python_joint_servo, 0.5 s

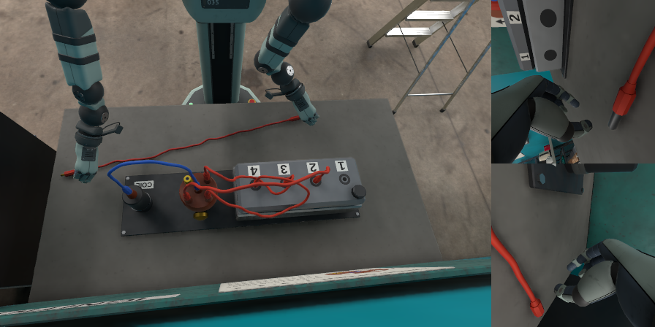R joints 120 24 -6 95 8 32 -52, 575 -444 49, 15 -62 -77, 98 22 2, 15, tips 12 20 104, 13 59 105, 6 36 62, -9 34 55. L joints 115 -7 23 127 71 20 33, 407 291 45, -14 63 -77, -98 -22 0, 14, tips 13 -20 104, 13 -58 105, 5 -36 62, -9 -33 55. Torso joints 712. Base. Camera 878 -41 829, -37 10 -92, 9 99 7
right.servo_j([2.087, 0.414, -0.102, 1.664, 0.133, 0.550, -0.905])
right.gripper.move(0.015)
right.move_thumb(0.012, 0.020, 0.104)
right.move_index(0.013, 0.059, 0.105)
right.move_middle(0.006, 0.036, 0.062)
right.move_ring(-0.009, 0.034, 0.055)
left.servo_j([2.016, -0.121, 0.393, 2.210, 1.246, 0.349, 0.575])
left.gripper.move(0.014)
left.move_thumb(0.013, -0.020, 0.104)
left.move_index(0.013, -0.058, 0.105)
left.move_middle(0.005, -0.036, 0.062)
left.move_ring(-0.009, -0.033, 0.055)
torso.move(0.712)
base.move(0.000, 0.000, 0.000)

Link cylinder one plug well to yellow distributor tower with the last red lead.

right.servo_j([2.085, 0.401, -0.090, 1.663, 0.158, 0.547, -0.892])
right.move_index(0.013, 0.058, 0.105)
right.move_middle(0.006, 0.036, 0.063)
right.move_ring(-0.009, 0.033, 0.055)
left.servo_j([2.012, -0.106, 0.381, 2.201, 1.234, 0.365, 0.555])
base.move(-0.019, -0.046, -0.002)
